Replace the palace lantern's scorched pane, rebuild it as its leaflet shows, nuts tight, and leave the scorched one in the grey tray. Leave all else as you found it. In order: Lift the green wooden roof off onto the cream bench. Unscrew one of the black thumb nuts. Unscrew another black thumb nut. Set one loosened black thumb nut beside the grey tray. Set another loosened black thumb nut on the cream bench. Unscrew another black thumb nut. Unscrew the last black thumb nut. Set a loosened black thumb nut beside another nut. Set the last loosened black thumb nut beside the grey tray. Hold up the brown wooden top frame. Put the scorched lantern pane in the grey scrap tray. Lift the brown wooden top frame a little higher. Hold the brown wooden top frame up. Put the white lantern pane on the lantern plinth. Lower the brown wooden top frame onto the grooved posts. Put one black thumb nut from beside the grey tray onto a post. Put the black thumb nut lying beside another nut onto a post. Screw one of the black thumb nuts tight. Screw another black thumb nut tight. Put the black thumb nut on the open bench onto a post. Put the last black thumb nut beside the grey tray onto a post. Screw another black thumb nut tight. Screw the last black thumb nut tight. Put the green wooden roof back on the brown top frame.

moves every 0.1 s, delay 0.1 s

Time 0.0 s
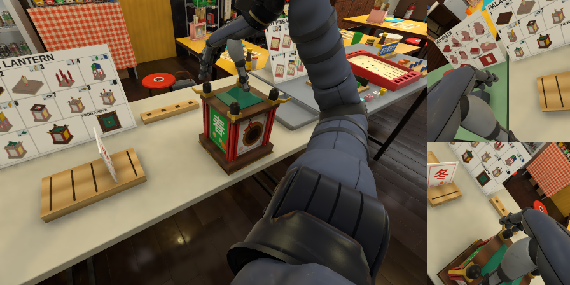C541 R506552364500600500419500558096t515488623i521606624m504606625r487607622l472604602e573568349 L402547307500600500581500442096t515512623i521394624m504394625r487393622l472396602e394544233 E445541

hold
R500498500 L500498500
R500495500e500495500 L500495500e500495500
R500490499e500491500 L500490500e500490500
R500485499e500486500 L500485499e500485500
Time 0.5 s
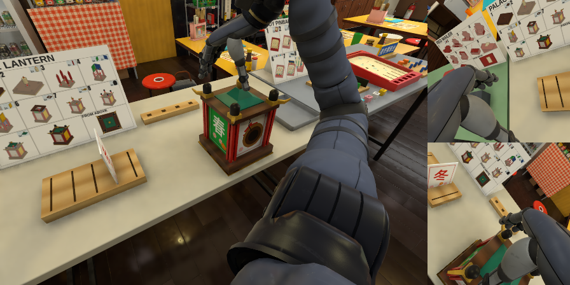C541 R506552364500600500419500558096t515488623i521606624m504606625r487607622l472604602e573568349 L402547307500600500581500442096t515512623i521394624m504394625r487393622l472396602e394545233 E445541

R500481499e500482500 L500481499e500482500
R500477500e500477500 L500477500e500478500
R500474500e501474500 L500474500e501475501
R500475500e500475500 L500475500e501476500
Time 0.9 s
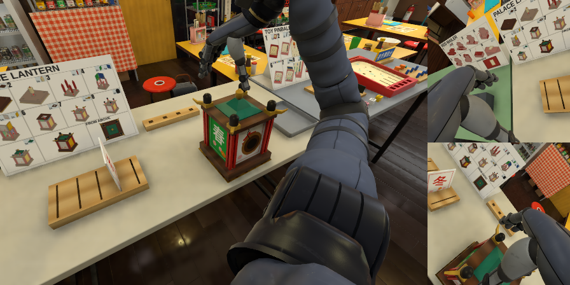C541 R505551364500600500419500558096t515488623i521606624m504606625r487607622l472604602e573566349 L402546307500600500581500442096t515512623i521394624m504394625r487393622l472396602e394543233 E445541

R500478500e500479500 L501479500e500479500
R500479500e500479500 L500479500e500479500
R500479500e500479500 L500478499e500479500
R500480499e500480500 L500480499e500480500
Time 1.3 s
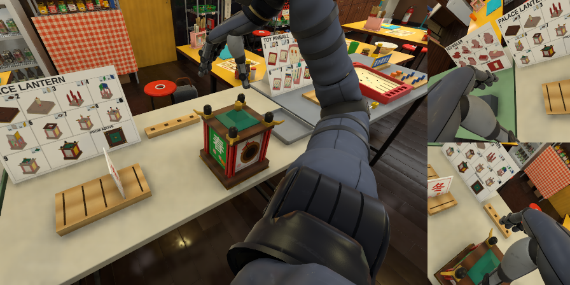C541 R505551364500600500419500558096t515488623i521606624m504606625r487607622l472604602e573566349 L402545307500600500581500442096t515512623i521394624m504394625r487393622l472396602e395543233 E445541

R500481499e500482500 L500482500e500482500
R500482500e500482500 L500482500e500482500
R500482500e500482500 L500482500e500482500
R500482500e500482500 L500482500e500482500
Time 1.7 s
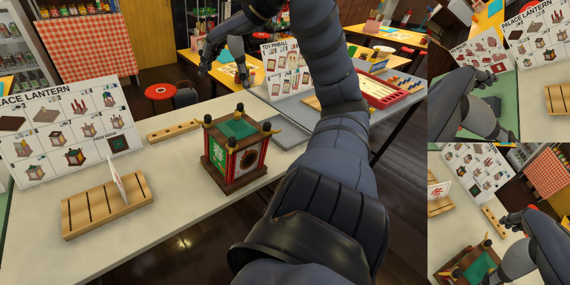C541 R505550364500600500419500558096t515488623i521606624m504606625r487607622l472604602e573566349 L402545307500600500581500442096t515512623i521394624m504394625r487393622l472396602e395543233 E445541

R500482500e500482500 L500482499e500482500
R500482500e500482500 L500482499e500483500
R500482500e500483500 L500482500e500483500
R500482500e500483500 L500483500e500482500
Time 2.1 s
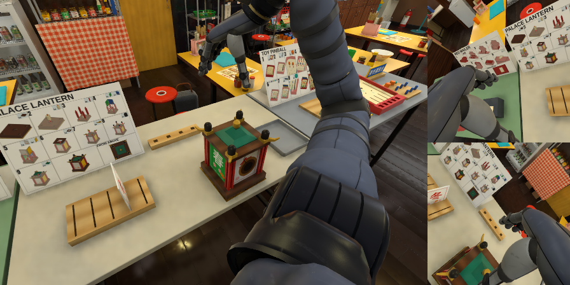C541 R505550364500600500419500558096t515488623i521606624m504606625r487607622l472604602e573566349 L402545307500600500581500442096t515512623i521394624m504394625r487393622l472396602e395544233 E445541

R500483499e500484500 L500484500e499483499
R500481499e500481500 L500481500e500481500
R500481500e500481500 L500480499e500481500
R500481500e500481500 L500481499e500481500
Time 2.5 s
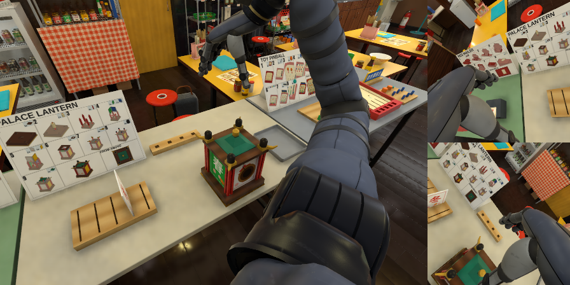C541 R506550364500600500419500558096t515488623i521606624m504606625r487607622l472604602e573566349 L402545307500600500581500442096t515512623i521394624m504394625r487393622l472396602e395543233 E445541

R500481500e500482500 L500482500e500482500
R500482500e500482500 L500482500e500482500
R500483500e500483500 L500482500e500482500
R500484499e500484500 L500483500e499483500
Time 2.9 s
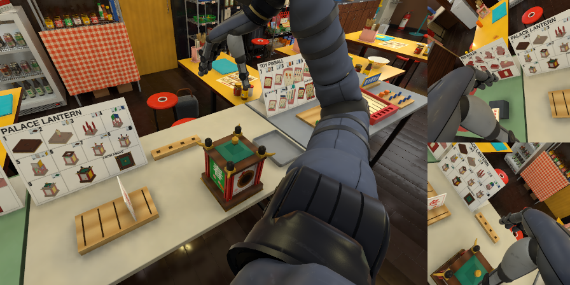C541 R506550364500600500419500558096t515488623i521606624m504606625r487607622l472604602e573567349 L402545307500600500581500442096t515512623i521394624m504394625r487393622l472396602e395544233 E445541

R500487499e500487499 L500487500e498485499
R500492500e500492499 L500492499e498491498
R500496500e500497500
hold
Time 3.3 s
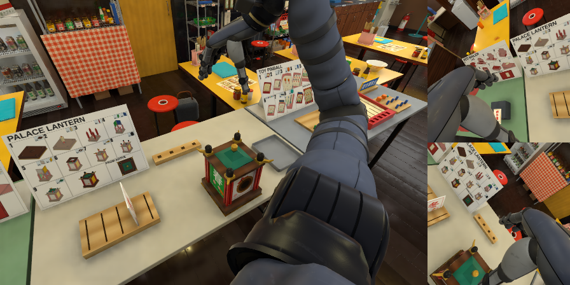C541 R505553364500600500419500558096t515488623i521606624m504606625r487607622l472604602e573568349 L402547307500600500581500442096t515512623i521394624m504394625r487393622l472396602e394545233 E445541

hold
hold
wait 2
Lr500502500
Li501500500m501500500r500520501l501508504
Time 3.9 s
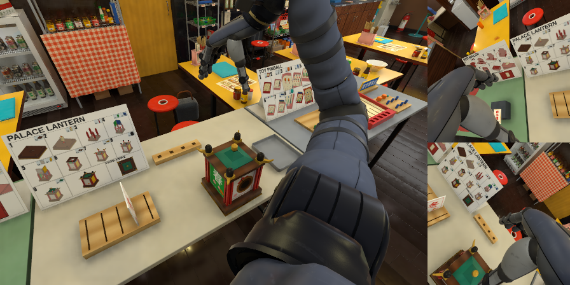C541 R506552364500600500419500558096t515488623i521606624m504606625r487607622l472604602e573568349 L402547307500600500581500442096t515512623i521394624m504394625r487393622l472396602e394544233 E445541

Li502500500r501552487l503537506
Lm502500500r502563458l507561486
R500500499 Li502500500r502543447l507555457
Lr502515460l504527453
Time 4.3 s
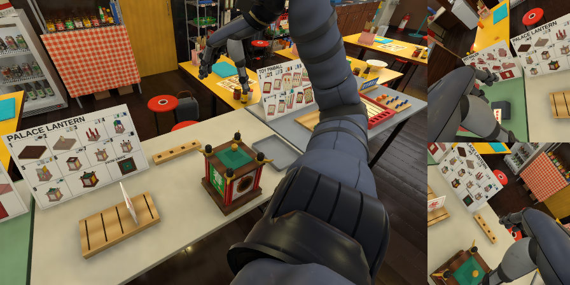C541 R506552364500600500419500558096t515488623i521606624m504606625r487607622l472604602e573568349 L402547307500600500581500442096t515512623i523395624m506394625r489455596l476448601e394544233 E445541

Lr501502486l501504471
Lr500500498l500499493
Lr500500497l500500497
Rr500499500 Lr500500498l500500498
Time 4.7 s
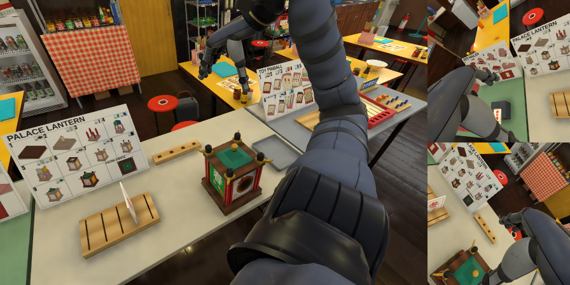C541 R506552364500600500419500558096t515488623i521606624m504606625r487607622l472604602e573568349 L402547307500600500581500442096t515512623i524395624m506394625r490460570l479461562e394544233 E445541

Ri501500500m501500500r500480501l501492504 Lr500500498
Ri502500500m502500500r501448487l503463506 Lr500500498
Rr502437457l507439486
Rr502457447l507445457
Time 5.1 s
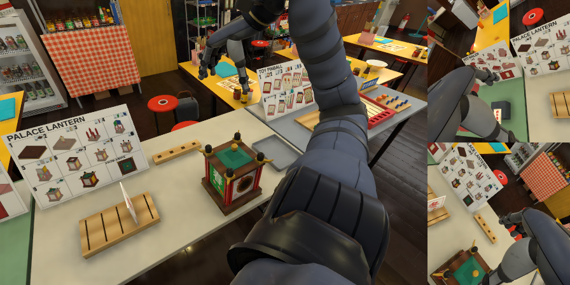C541 R506552364500600500419500558096t515488623i522605624m505606625r488569617l473581609e573568349 L402547307500600500581500442096t515512623i524395624m506394625r490460567l479461560e394544233 E445541

Ri501500500r502485460l504473453
Rr501498486l501496471
Rr500500498l500501493
Rt500504501i500493501m500496500r500500497l500500497 Lt500496501i500507501m500504500
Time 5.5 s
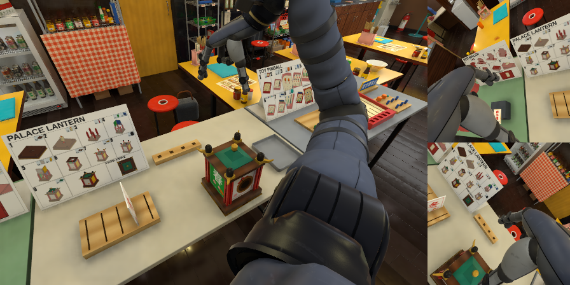C541 R506552364500600500419500558096t515488623i524605624m506606625r490540569l478539562e573568349 L402547307500600500581500442096t515512623i524395624m506394625r490460566l479461560e394544233 E445541

R500499500t500512501i500485501m500488500l500500498 L500499500t500488501i500515501m500512500
R500498500500501500500t500511501i500486501m500488500 L500498500500501500500t500489501i500514501m500512500e499495497
Rt500513500i500489500m500488500 Lt500487500i500511500m500512500e499495497
R500499499t500512500i500489500m500488500 Lt500488500i500511500m500512500
